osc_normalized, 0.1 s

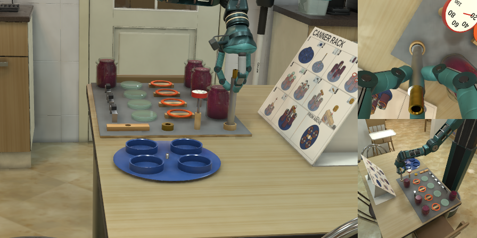R 535 -226 128, 0 0 -100, 13 99 0, 12, tips 0 -16 151, 12 7 152, -11 6 151. Base. Camera -175 -1592 509, 36 88 -30, 93 -36 5

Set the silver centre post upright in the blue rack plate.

[0.000, 0.000, 0.015, 0.000, 0.000, 0.000, 1.00, 0.000, 0.000, 0.000, 0.000, 0.000, 0.000, 0.000, 0.000, 0.000, 0.000, 0.000, 0.000]
